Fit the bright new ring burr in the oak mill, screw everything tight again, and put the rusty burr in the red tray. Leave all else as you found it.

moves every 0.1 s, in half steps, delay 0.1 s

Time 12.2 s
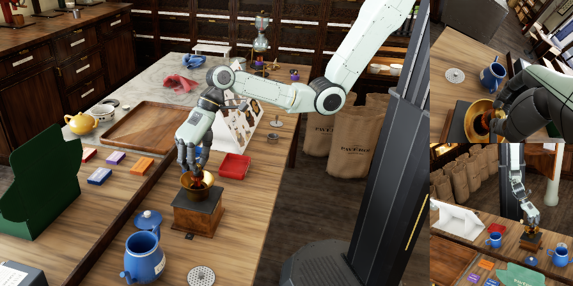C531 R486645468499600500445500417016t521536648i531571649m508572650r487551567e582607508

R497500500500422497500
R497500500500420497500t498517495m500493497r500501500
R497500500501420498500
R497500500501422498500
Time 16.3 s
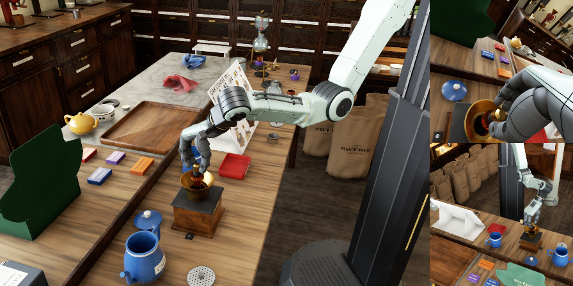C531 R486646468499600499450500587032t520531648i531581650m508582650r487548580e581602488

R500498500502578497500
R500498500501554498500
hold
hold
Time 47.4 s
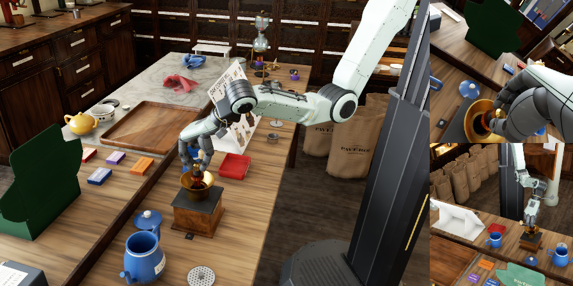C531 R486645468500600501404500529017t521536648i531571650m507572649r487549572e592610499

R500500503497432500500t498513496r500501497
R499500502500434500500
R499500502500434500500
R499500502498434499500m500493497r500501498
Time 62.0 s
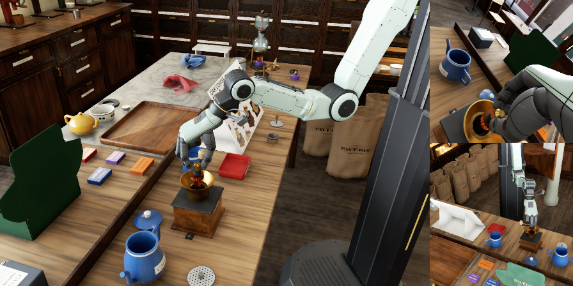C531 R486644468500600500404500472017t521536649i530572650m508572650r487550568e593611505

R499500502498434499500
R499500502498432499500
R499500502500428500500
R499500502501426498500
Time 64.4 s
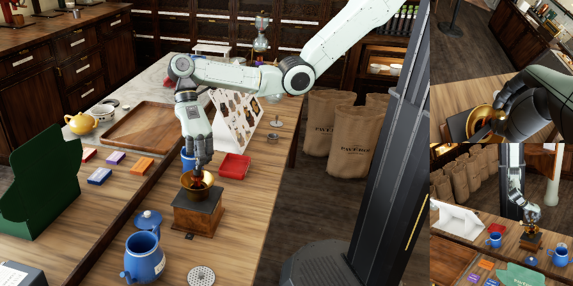C531 R492642471500600500528500404016t517536648i531570649m508573651r487552567e567597509

R574562530500526500500
R574566530500526497500
R572570529500526497500
R569572527500526500500
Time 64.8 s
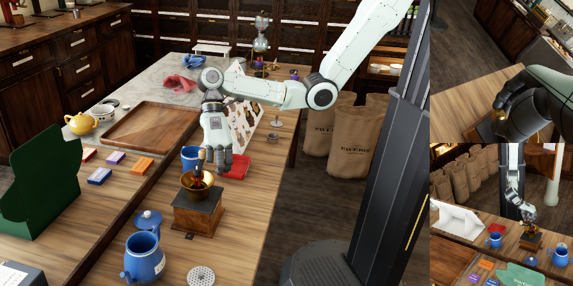C531 R511658478500600500506500400016t517536648i531570649m508573650r487552567e588610513

R569572527500526500500
R566572527500526500500
R565576526502526501500
R559580524502526501500
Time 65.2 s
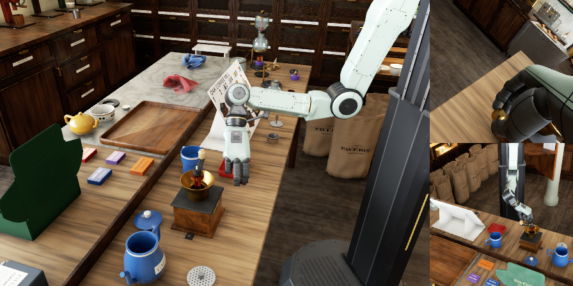C531 R523672483500600499488499401016t517536648i531570649m508573650r487552567e610617515

R551584521500526500500t503518495m499487494
R534578514500522500500
R515566506500516500500
R504546501500510500500
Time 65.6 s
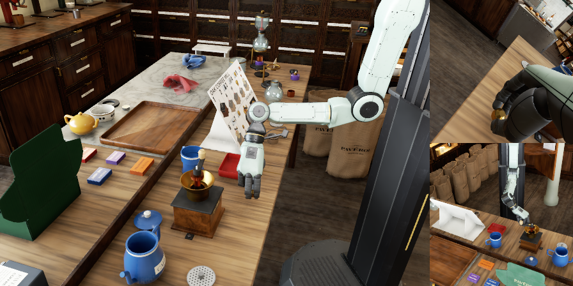C531 R533689487500600500471500404016t518536648i531571649m508572650r487552567e622618515

R500530500
R500516500502500501500
hold
hold
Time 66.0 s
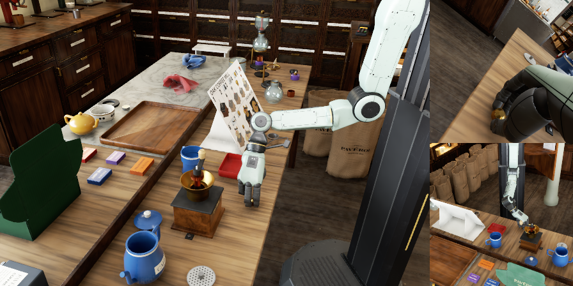C531 R533695487500600500468500405016t519536648i531571649m507572650r487552567e622618515

Rt501512497i499496499m500492497
R500502500t500503499i500499499m500498499
R500502500500502500500t500499500i500501500m500501500
R500500500
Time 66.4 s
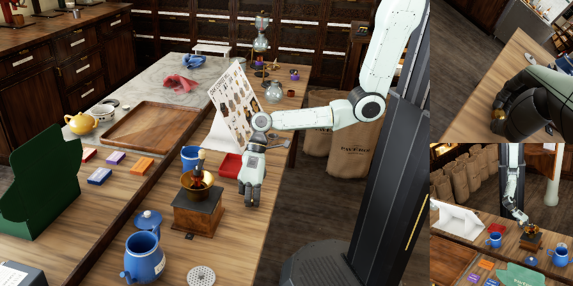C531 R533695487500600500468500405018t519536648i531572649m508573650r487552567e622618515

R502486501500504500500t500499500i500501500m500501500
R500468500500510500500t500499500i500501500
R495458497500516500500t500496500i500504500m500503500
R489454495498520499500t500493500i500509500m500510499r500498504
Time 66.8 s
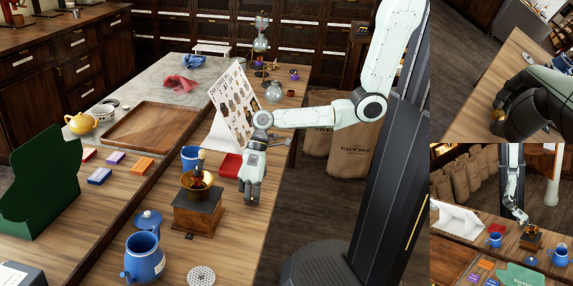C531 R533689487500600500460500408022t519533649i531574649m508575650r487552567e625618515

R477448491500526500500t501493500i500509500r500497507
R463442486500532500500t501497500m500506500r500497508
R457440482500536500500r500498507
R452440481500536500500t500501500i499501500r500499505
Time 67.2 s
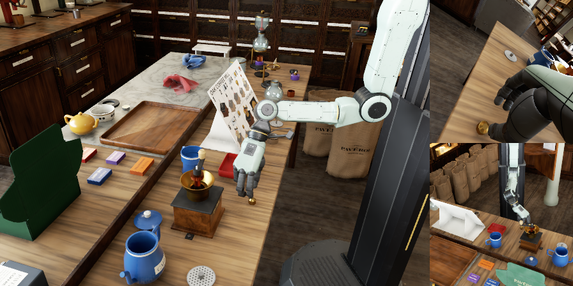C531 R527678485500600500443500418037t520527649i531582649m508584650r487549575e625618515

R453442479499536502500t500501500m501500500r500500504
R453440479499536502500
R452440481500536500500
R452442481500536500500
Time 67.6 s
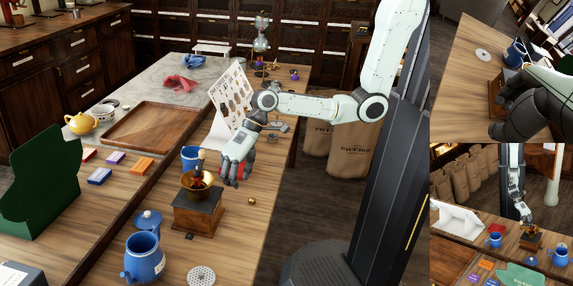C531 R515664480500600500421500439036t520528649i531583649m508584650r487548580e620618514

R452442481500536500500
R452444481500536500500
R451442480499536502500
R451444480500536500500
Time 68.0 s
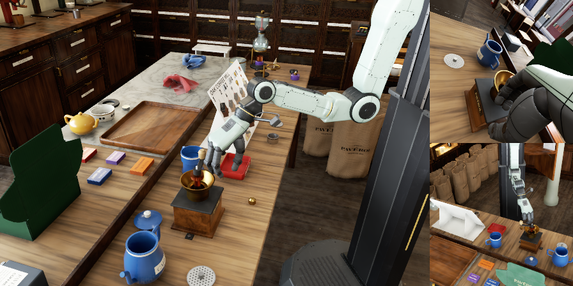C531 R506653476500600500408500460036t520528649i530583649m509584650r487548580e611617511

R449446479500536500500
R447448477502536501500
R447452477502534501500
R447460477500534500500
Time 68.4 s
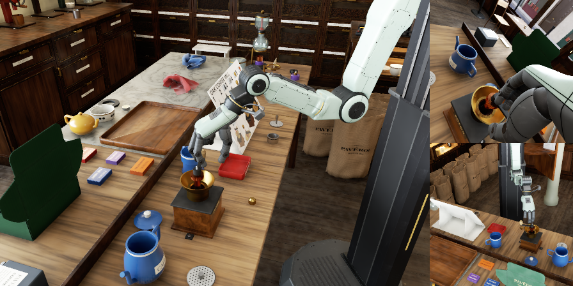C531 R494641472500600500401500487036t520528649i530583649m509584650r487548580e598613505

R458488483500530500500
R472518488500524500500
R486542495500520500500
R497552498500516503500
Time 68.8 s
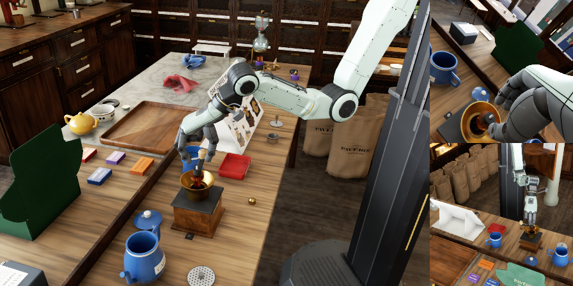C531 R486642468501600500401501510036t520528649i530583649m509584650r487548580e592611500

R503544500500510503500
R502528501
R500514500
R500506500
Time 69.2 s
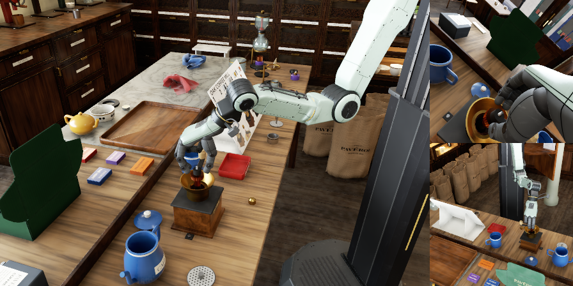C531 R486649468500600500401500515036t520528649i530583649m509584650r487548580e594611501

hold
hold
Rt500502500m500498500
Rt500505500i500497501m500495500
R499500502500498500500
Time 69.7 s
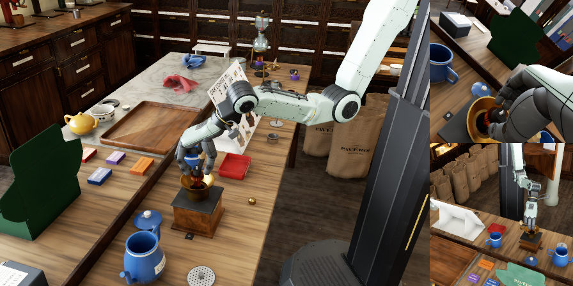C531 R486649468500600500401500514035t520529649i530583649m509583650r487548580e594611501

Rt500504500i500496500m500495500
Rt500504500i500494500m500495500
Rt500504500i500494500m500495500
R501500498500498500500i500495500m499500500
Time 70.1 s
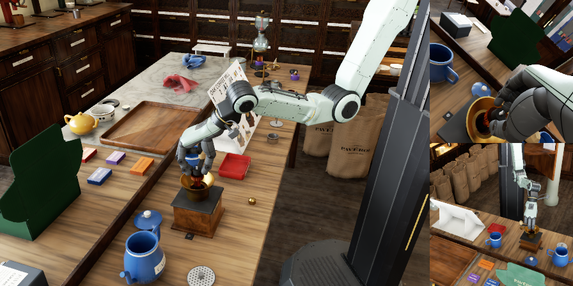C531 R486649468500600500401500514024t520534649i531577650m509577650r487548580e594611501

Rt499499500i500494500
Ri500494500m500500499
R500498500i500494500
R500492500t501507499i499497499m500496499r500500499
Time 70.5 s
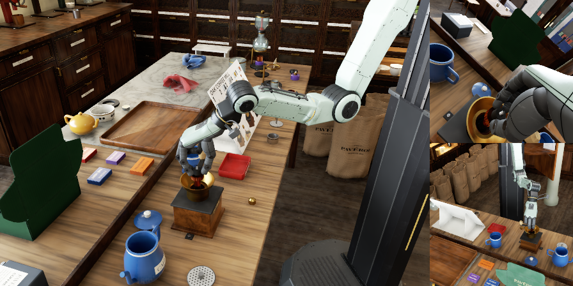C531 R486649468500600500401500513022t519534649i531572651m508578650r487548580e594611501

R502482501500504500500t501513497i499495497m500494498r500500496
R502472501t501509498i499498498m500496499
R499464502t500508498i499496498r500500496
R499464502t500503499i500499500r500500497
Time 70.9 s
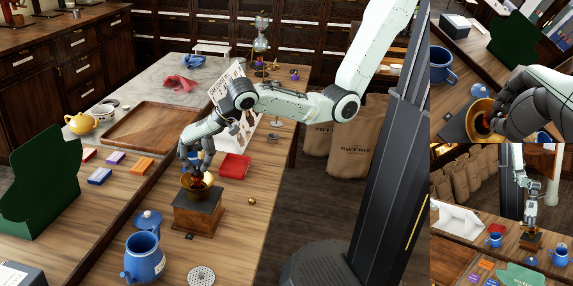C531 R486645468499600500401499514010t520542647i530569649m508573648r487549576e593611500

R500468500t500503500i500499500m500499500r500500497
R498482499t499495502i501503501m500501501r500500505
Rt499498502i501499501m500498501
R500500500t499500501i501498501m500497501
